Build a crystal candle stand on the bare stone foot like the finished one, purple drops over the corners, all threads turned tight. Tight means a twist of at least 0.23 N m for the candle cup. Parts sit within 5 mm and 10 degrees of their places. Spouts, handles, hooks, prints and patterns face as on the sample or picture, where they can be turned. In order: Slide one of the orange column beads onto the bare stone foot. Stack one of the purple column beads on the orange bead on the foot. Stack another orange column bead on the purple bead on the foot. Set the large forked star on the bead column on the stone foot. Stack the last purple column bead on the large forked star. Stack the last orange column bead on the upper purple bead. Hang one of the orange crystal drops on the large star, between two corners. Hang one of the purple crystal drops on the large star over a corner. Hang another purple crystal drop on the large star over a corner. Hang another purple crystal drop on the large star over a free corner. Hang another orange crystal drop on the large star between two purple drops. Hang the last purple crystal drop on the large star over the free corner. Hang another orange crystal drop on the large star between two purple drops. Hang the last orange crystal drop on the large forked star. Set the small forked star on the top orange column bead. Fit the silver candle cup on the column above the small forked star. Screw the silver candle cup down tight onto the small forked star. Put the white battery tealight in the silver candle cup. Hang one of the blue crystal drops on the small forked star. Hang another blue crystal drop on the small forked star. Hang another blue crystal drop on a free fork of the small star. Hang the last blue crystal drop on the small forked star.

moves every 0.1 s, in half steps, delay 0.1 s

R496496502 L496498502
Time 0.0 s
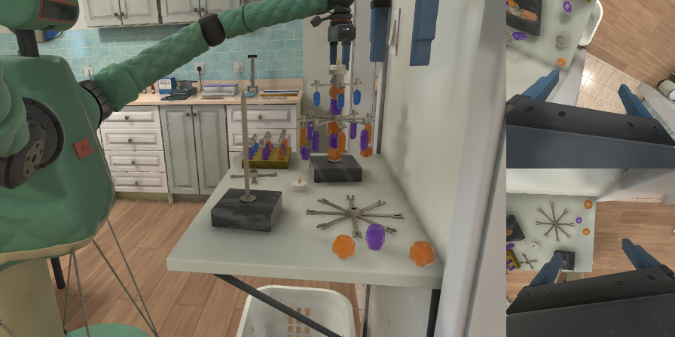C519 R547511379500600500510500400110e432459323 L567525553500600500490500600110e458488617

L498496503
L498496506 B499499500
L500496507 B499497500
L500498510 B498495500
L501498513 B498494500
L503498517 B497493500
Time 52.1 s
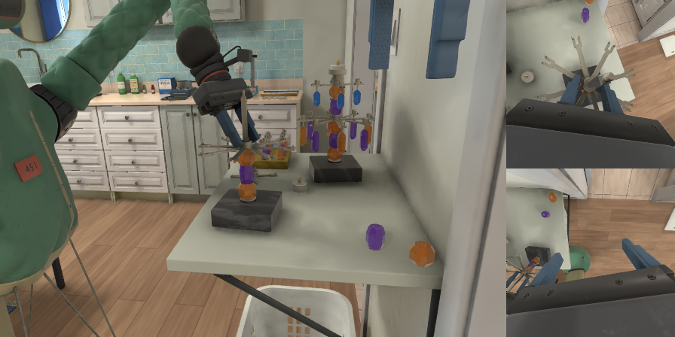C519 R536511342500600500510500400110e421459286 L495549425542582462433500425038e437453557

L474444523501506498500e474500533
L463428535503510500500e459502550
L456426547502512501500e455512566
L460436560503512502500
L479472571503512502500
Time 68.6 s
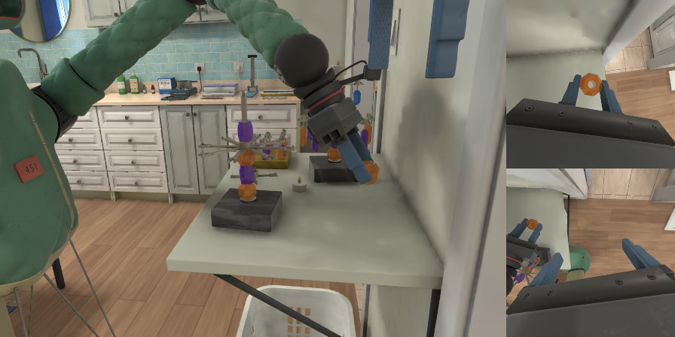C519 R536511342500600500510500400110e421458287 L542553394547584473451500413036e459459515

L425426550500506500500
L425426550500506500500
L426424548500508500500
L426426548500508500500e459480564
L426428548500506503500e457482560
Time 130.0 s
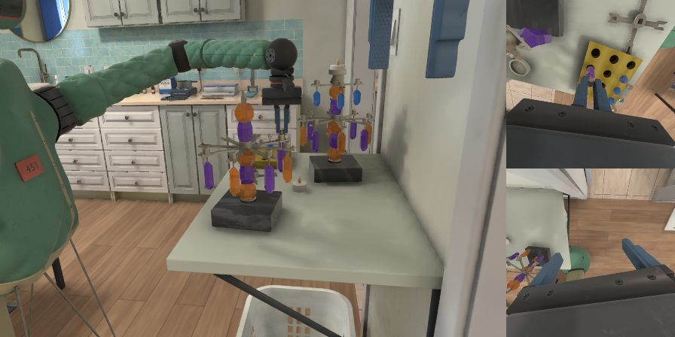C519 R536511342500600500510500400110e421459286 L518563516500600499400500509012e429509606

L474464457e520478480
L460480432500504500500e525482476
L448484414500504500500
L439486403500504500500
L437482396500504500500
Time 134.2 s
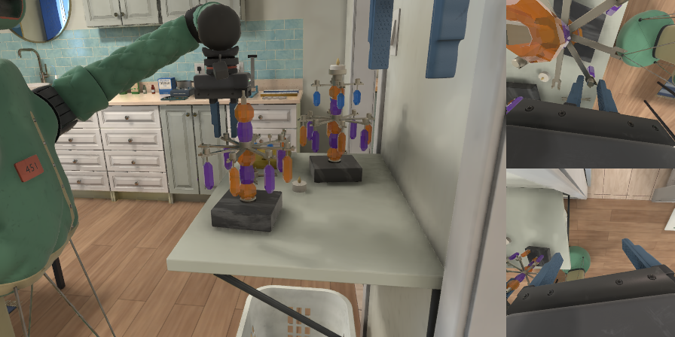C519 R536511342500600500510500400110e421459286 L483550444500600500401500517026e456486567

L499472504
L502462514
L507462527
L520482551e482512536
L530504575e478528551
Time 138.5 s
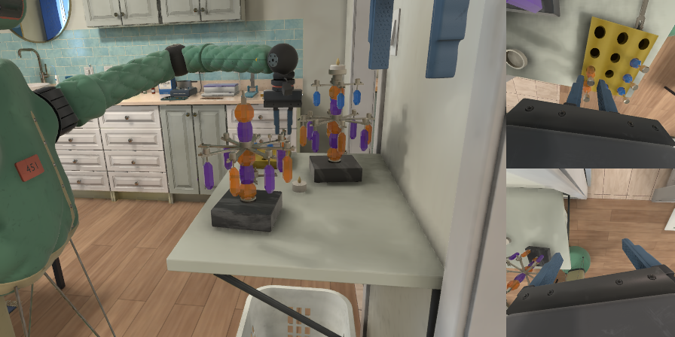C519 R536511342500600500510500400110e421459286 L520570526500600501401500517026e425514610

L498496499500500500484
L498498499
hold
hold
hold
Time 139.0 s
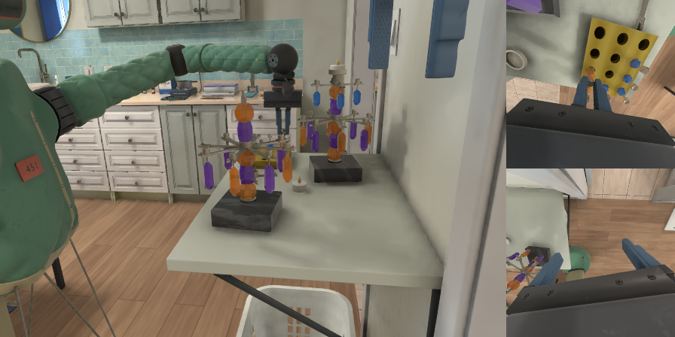C519 R536511342500600500510500400110e421459286 L520569526500600501401500517012e425514610

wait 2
L497486500
L497470500
L497446500498502499500e504476491
L495430497e505472489
L482428480500502500500
L466440461
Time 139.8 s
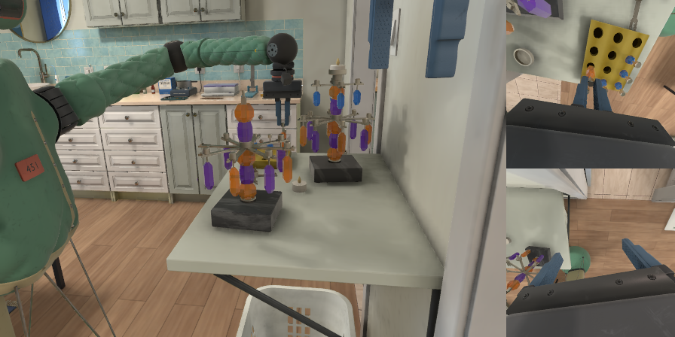C519 R536511342500600500510500400110e421459286 L520558525500600500402500518012e424509609

L453460435
L445474416500502500500e525478476
L439484403500504500500e532476469
L439490403e534474466
L439492400500502500500
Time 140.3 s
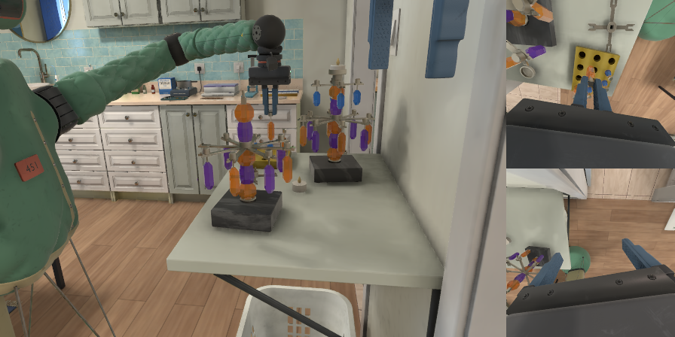C519 R536511342500600500510500400110e421459286 L507551506500600501402500520012e429502603

L441492401500504500500
L439492400499504502500
L439492403e545472451
L443492405499502502500
L439490400500504500500
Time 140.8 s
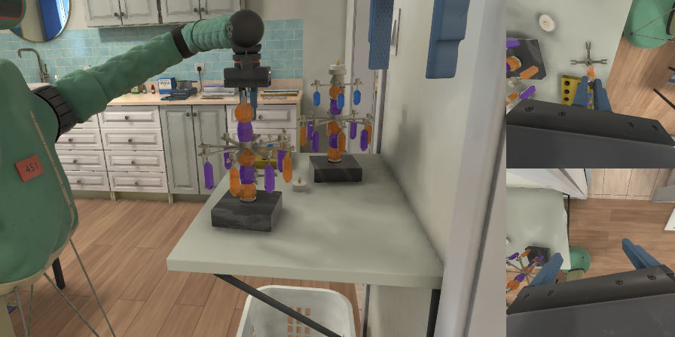C519 R536511342500600500510500400110e421459286 L492549481500600501402500522012e439494592

L439492403
L439492403e548470433
L439494403499502502500e548468426
L442492402497504500500e549470422
L447496403e549474417
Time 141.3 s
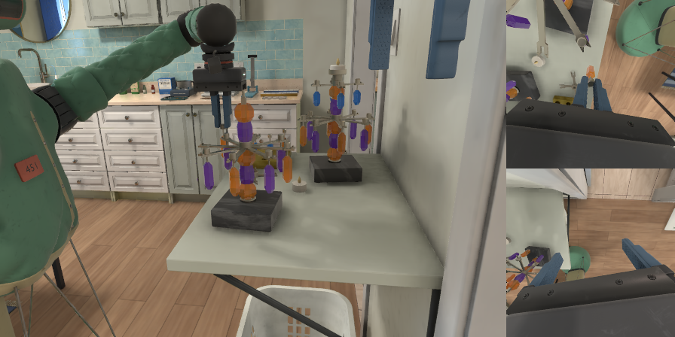C519 R536511342500600500510500400110e421459286 L477548455500600501403499524012e450485575

L452498406500502500500
L459502419500502500500
L471502437
L482500463
L489498485
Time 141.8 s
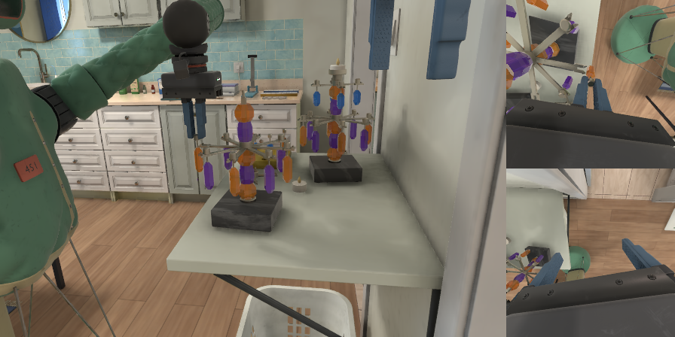C519 R536511342500600500510500400110e421459286 L467549434500600501403500526012e458480558

L495498497
hold
hold
L497498500
hold
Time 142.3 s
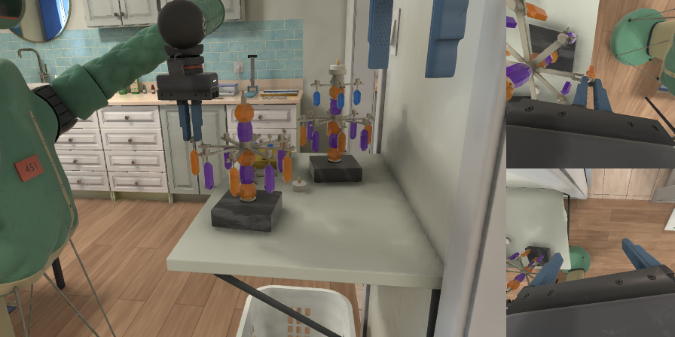C519 R536511342500600500510500400110e421459286 L467549433500600501403500526012e459480557

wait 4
L498498503
hold
hold
hold
L504496501
L514496498498502499500
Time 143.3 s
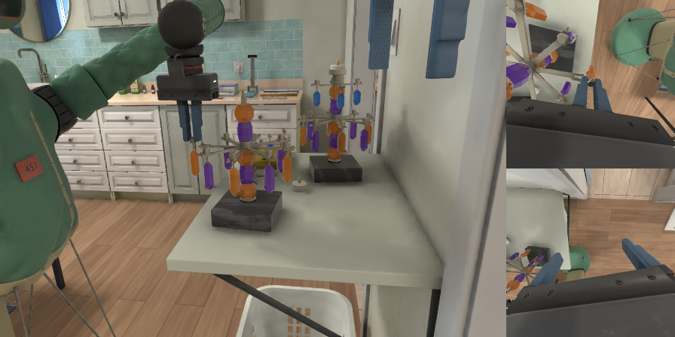C519 R536511342500600500510500400110e421459286 L467549433500600501403500526012e459480557

L520496497
L522498496e508506489
L521500495
L518500496
L511502498
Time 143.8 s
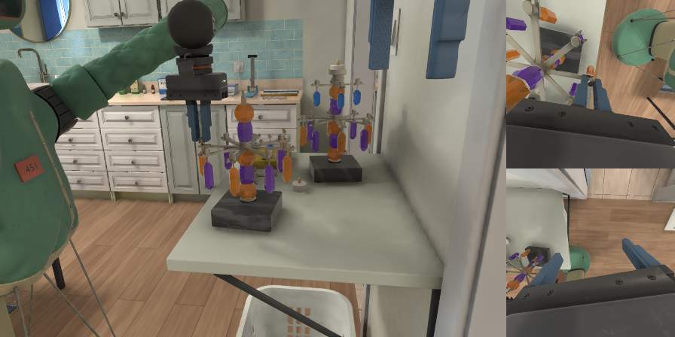C519 R536511342500600500510500400110e421459286 L472549431500600500404500527012e460480556

L503504502501500498514
hold
hold
hold
hold
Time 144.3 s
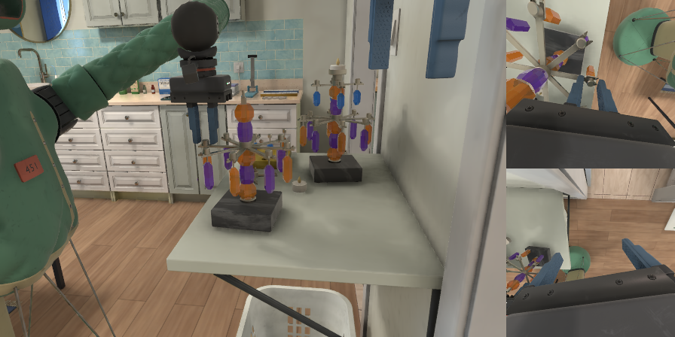C519 R536511342500600500510500400110e421459286 L473550431501600501404500527026e460481555

hold
L497484500
L498470503
L502458514
L511458530
L524474556
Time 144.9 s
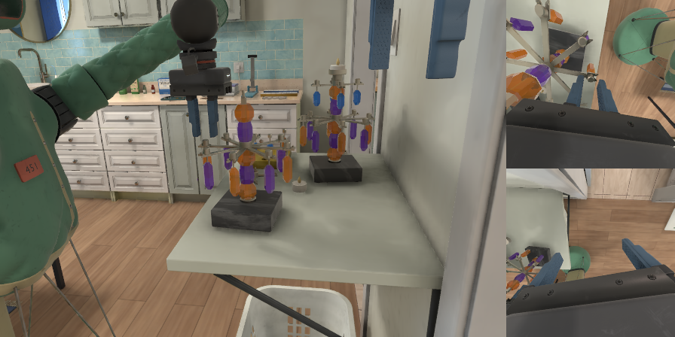C519 R536511342500600500510500400110e421459286 L474544433501600501404501527026e458479558

L533498580e478530565
L542510599e470538579
L544510603e466540582
L545510606500500500500e464544578
L545510606e463544572
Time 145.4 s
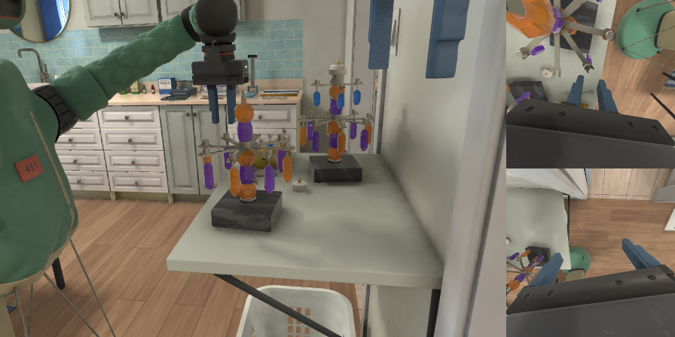C519 R536511342500600500510500400110e421459286 L483544452501600500404500527026e451485574

L546512604e464544568
L546512604e464540560
L546516607
L543516605
L544518603
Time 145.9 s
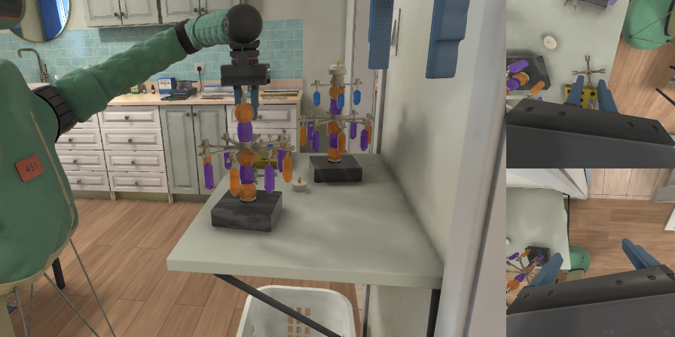C519 R536511342500600500510500400110e421459286 L497548481500600500404500527026e438498595

L544520603500500500500e467538543
L544524603e468534538
L546524604e469534537
L544526603e476538530
L544528600e477538528
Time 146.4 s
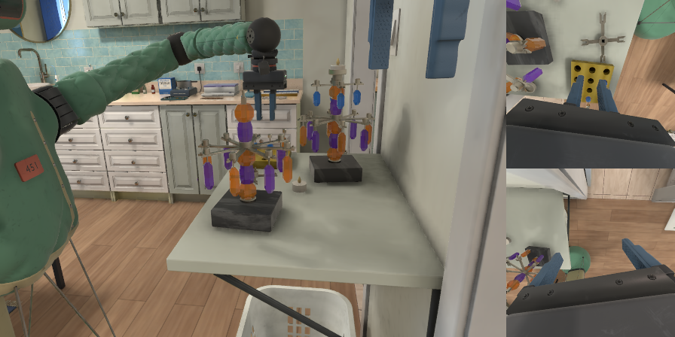C519 R536511342500600500510500400110e421459286 L508554505500600500404500527026e429505604

L544530600e478532524
L542528596e484530518
L535524584e487524515
L528520567
L517510542
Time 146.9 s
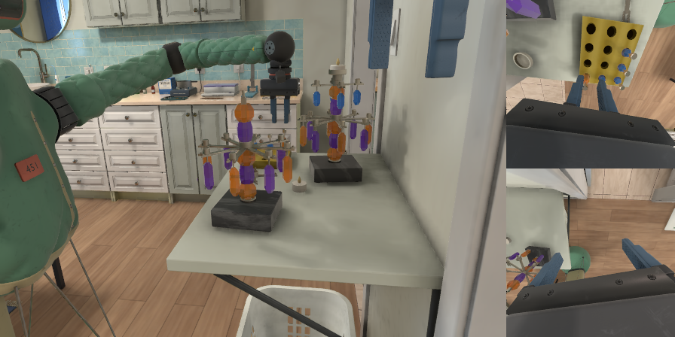C519 R536511342500600500510500400110e421459286 L519562530500600500404500527026e422513611

L508502520
L501498508
L500498503
L499498502
hold
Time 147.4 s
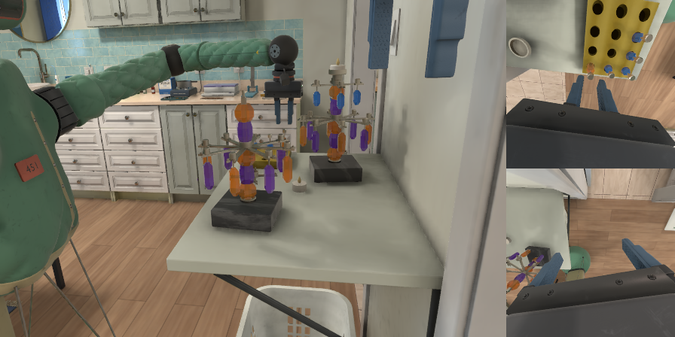C519 R536511342500600500510500400110e421459286 L522564536500600500404500527026e421514612

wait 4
L498496499
hold
L498498499
L498498499
hold
L498498499
L498506499
L496514499
L496522499
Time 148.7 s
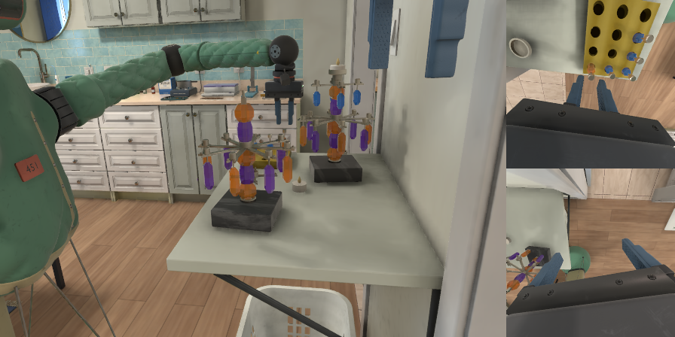C519 R536511342500600500510500400110e421459286 L522564535500600500404500527026e421514612

L497526500500498500500
L500518500
L500508500
hold
hold
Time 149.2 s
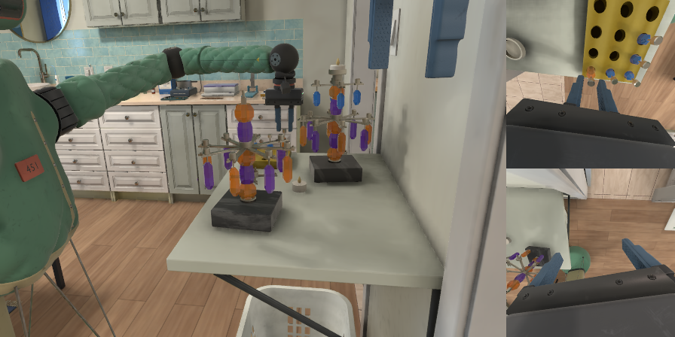C519 R536511342500600500510500400110e421459286 L522570535500600500404500526026e421517613

L497496500500500500484
hold
L497498500
hold
hold
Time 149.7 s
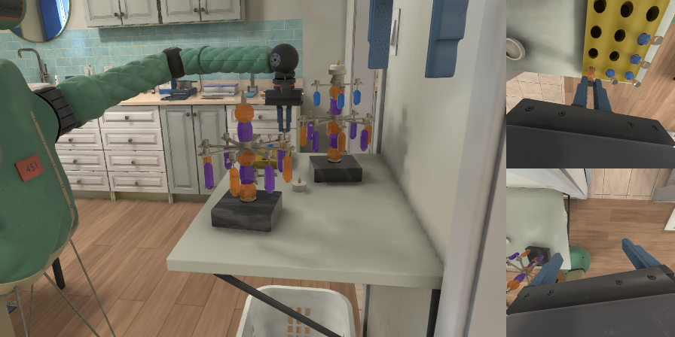C519 R536511342500600500510500400110e421459286 L522570535500600500404500526012e421517613

hold
L498486499
L498468499
L497436500500502500500e507476490
L497412498e507464487
L495408487500502500500
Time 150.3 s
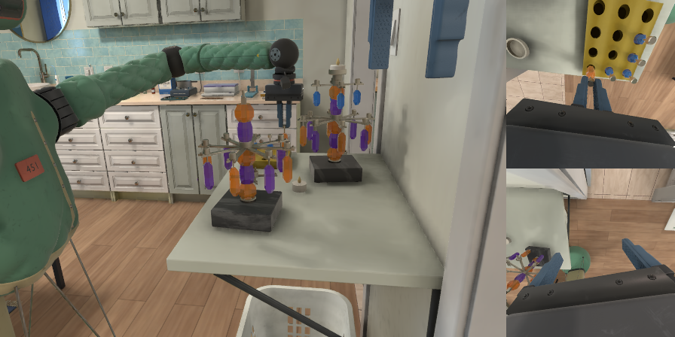C519 R536511342500600500510500400110e421459286 L522564535500600500404500527012e421514612

L491426471500502500500
L483454441500504500500
L477478415
L472494394500504500500e548476461
L469496385
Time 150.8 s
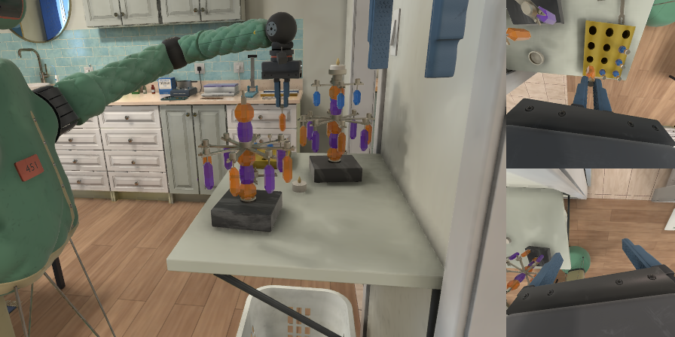C519 R536511342500600500510500400110e421459286 L519549525500600500404500529012e425507608

L468496383500504500500
L468498383
L470498387499504502500e560480444
L468498386e559474439
L470496387498504499500e558476436
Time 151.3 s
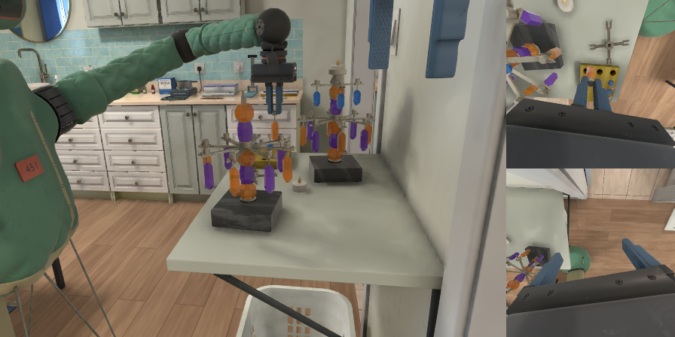C519 R536511342500600500510500400110e421459286 L511549492499600501405499532012e440499594

L469496385e562480431
L468498386e561484428
L470498390500502500500e559484424
L472498401e554486428
L477496419499502502500e544488438
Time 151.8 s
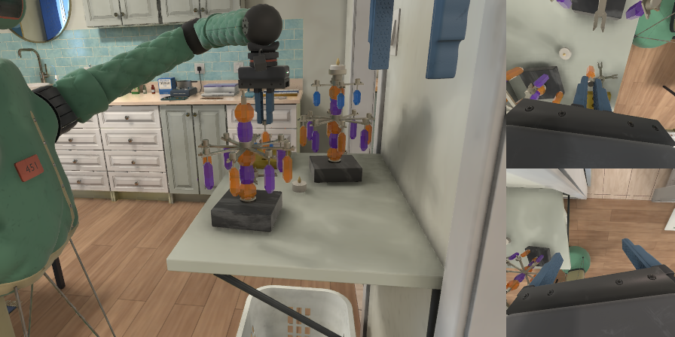C519 R536511342500600500510500400110e421459286 L504549463500600501406500534012e453492576

L484496450497502500500
L491496474
L494496491
L497498498
hold
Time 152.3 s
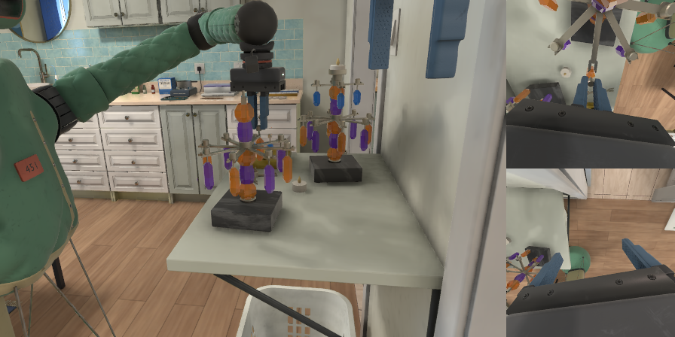C519 R536511342500600500510500400110e421458286 L501548453500600500406500535012e456491571

hold
L497496500
hold
hold
hold
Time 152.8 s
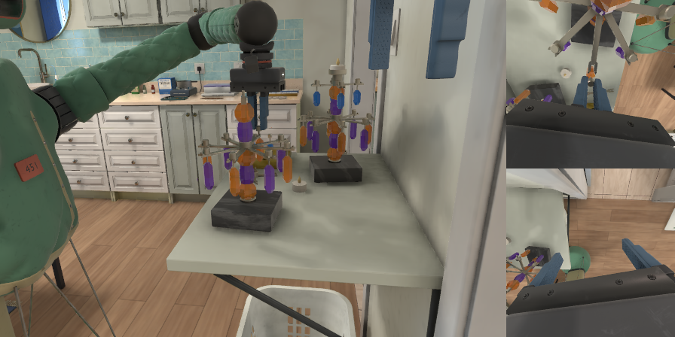C519 R536511342500600500510500400110e421459286 L501548452500600500406500535012e456491571

hold
hold
L498498503
hold
hold
L498498503
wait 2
L495496494501502498500
L493498485501504498500
L491498479
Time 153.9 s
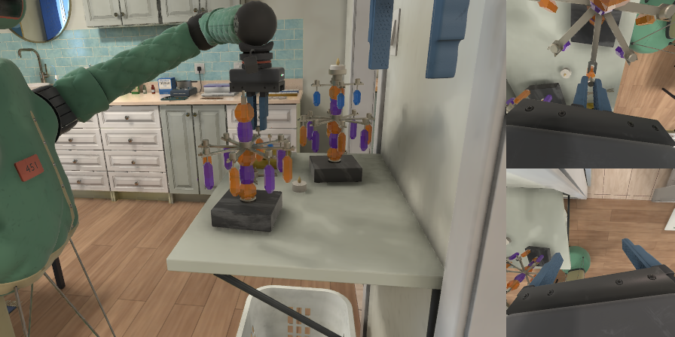C519 R536511342500600500510500400110e421459286 L500549451500600501407500536012e457491570

L491500479
L491500479
L493502483
L495502489
L497502498500500500514
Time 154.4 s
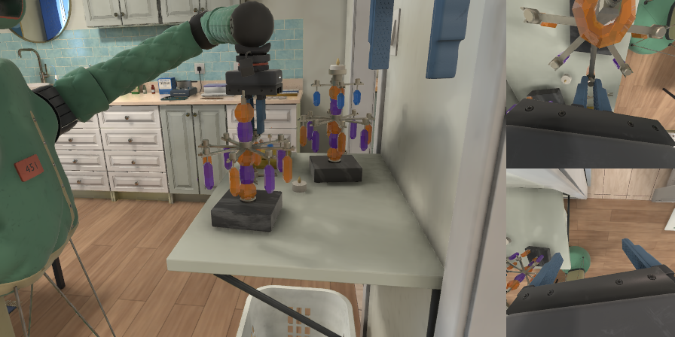C519 R536511342500600500510500400110e421459286 L499550446500600501407500537012e459490566

L497502500
hold
hold
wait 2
L499484502497500500500
L498472503496500502503
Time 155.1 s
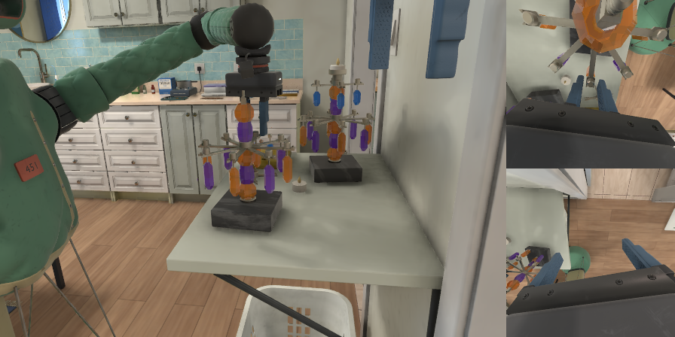C519 R536511342500600500510500400110e421459286 L499549446500600500407500537026e460491566

L496466512493500503500e493500510
L494474523492500501505
L494500540489500502500
L494532557487500505503
L495558573484500508500
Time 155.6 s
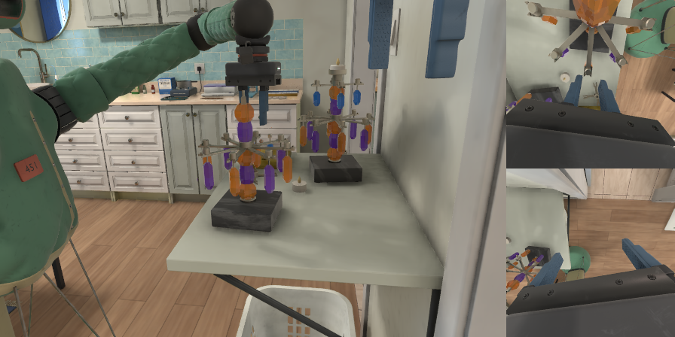C519 R536511342500600500510500400110e421459286 L498548453497600492407500537034e455495576

L493570581483500507500e462578584
L493574586480500508500e453582587
L491570585480500508505e449580582
L490570586483500507500
L491570585484500506500
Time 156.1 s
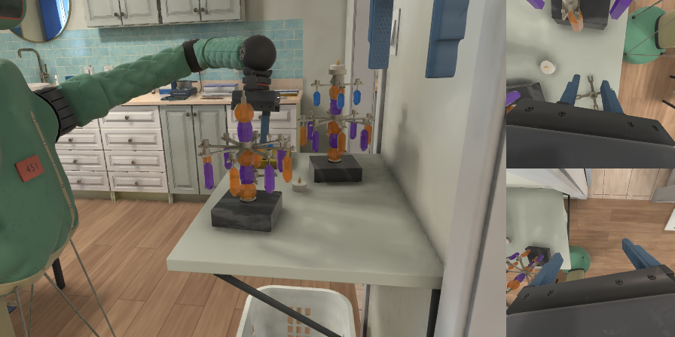C519 R536511342500600500510500400110e421459286 L497566474491597476407500537039e441514598

L493560571487500505500
L495548558489500505500
L496528536
L498514520499500502503
L498504506
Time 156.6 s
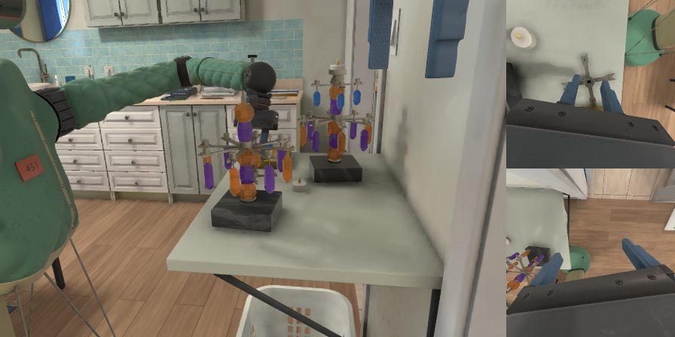C519 R536511342500600500510500400110e421459286 L496577487488594468407500537039e432524608

L498500503
hold
hold
L499498502
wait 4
L497510500498502499500e505502496
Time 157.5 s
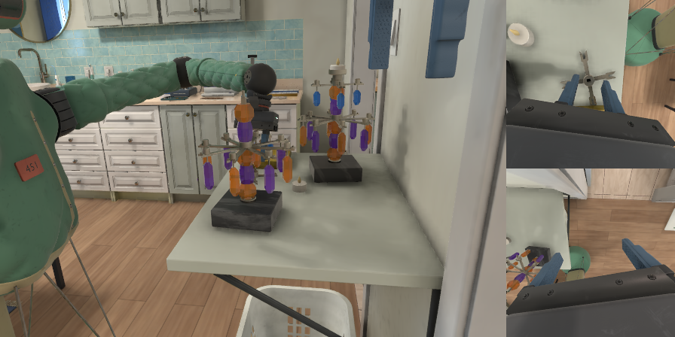C519 R536511342500600500510500400110e421459286 L496578487487594469407500537042e431525608

L497524498
L497536498
L498542499
L499532502
L497516500
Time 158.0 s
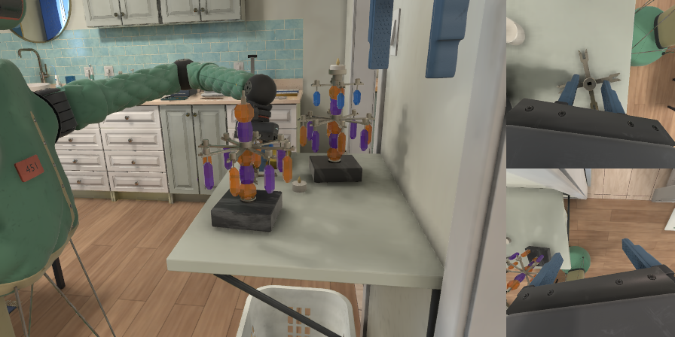C519 R536511342500600500510500400110e421459286 L496586487487594468407500538042e431527608

hold
hold
L499498502500500500475
hold
hold
hold
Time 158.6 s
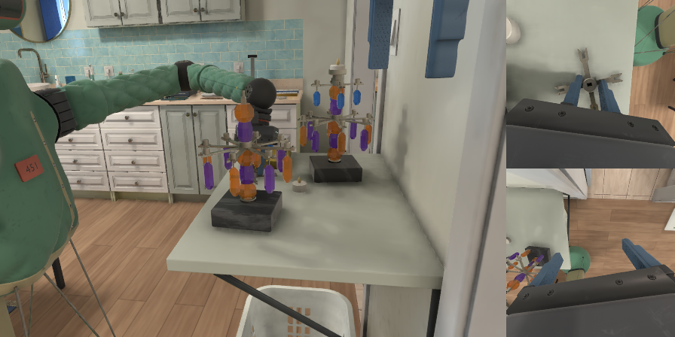C519 R536511342500600500510500400110e421459286 L496588487487594468407500538024e432529608

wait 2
L498484499500500500504
L498468499
L498440496500502500500
L496416492500506500500e510470490
L496396482500508500500e516454482
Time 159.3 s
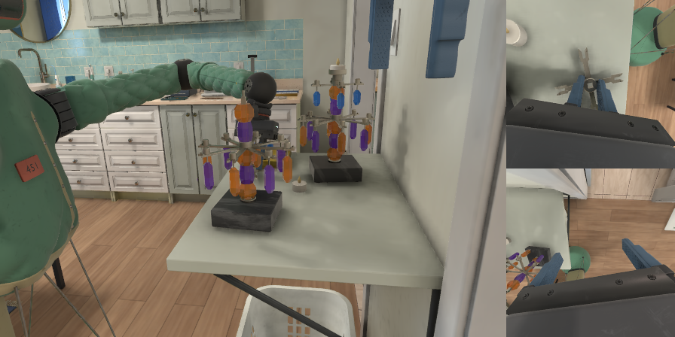C519 R536511342500600500510500400110e421459286 L496580486487594468408500539024e432525608

L497388470500508500500e524450473
L496390458500508500500e534452463
L496394448500510500500e540454457
L494402437500510500500e549458449
L494406429498510499500e551456443
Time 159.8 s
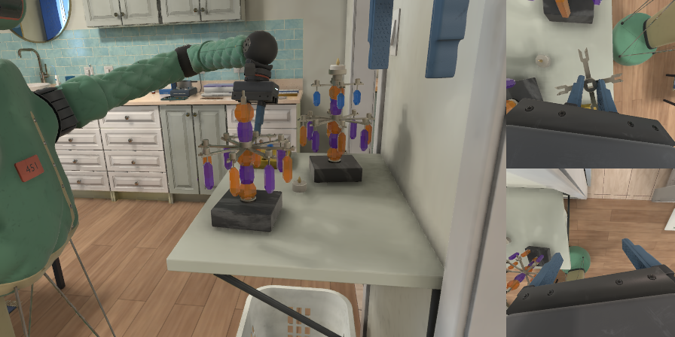C519 R536511342500600500510500400110e421459286 L495553476484594470411500546024e439511599

L494410427500510500500e551454438
L494408427500510500500e549452434
L494408427500510500500e548456433
L494410429498510499500e543458433
L494410429498510499500e540456430
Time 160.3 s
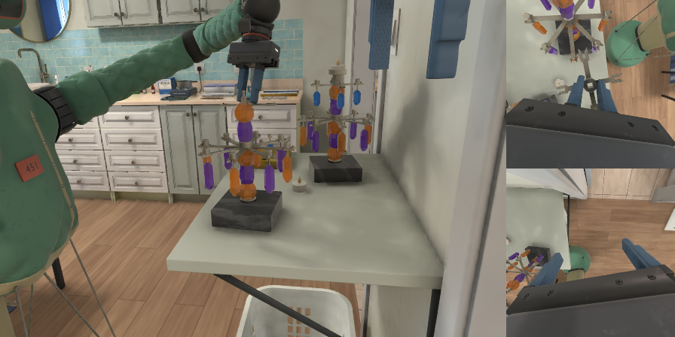C519 R536511342500600500510500400110e421459286 L494530457482594471415500553024e450498583

L494414432498510499500e537454428
L494432437499508502500
L494458444500506500500
L494490437500506500500
L496514430498506499500e540502440
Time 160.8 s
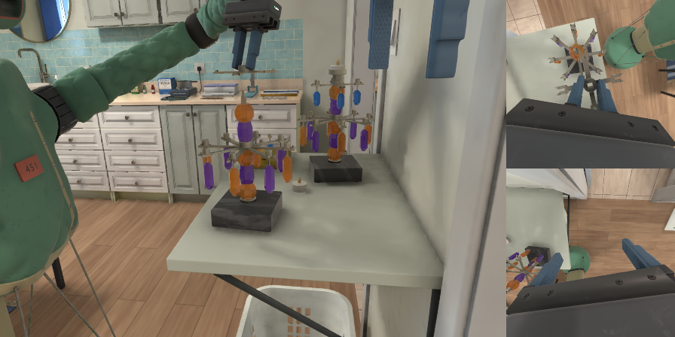C519 R536511342500600500510500400110e421459286 L494514442480594473419500559024e456489570

L494524429e540504440
L494516439500504500500e533502447
L494506461
L496502482
L497498498
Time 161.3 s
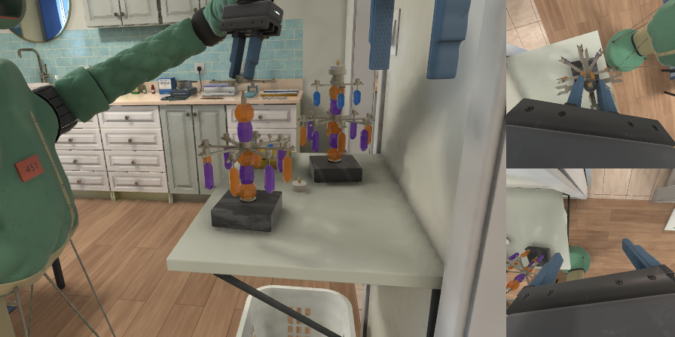C519 R536511342500600500510500400110e421459286 L493519425479594474422500562024e463488557

L497496500
L497496500
hold
hold
hold
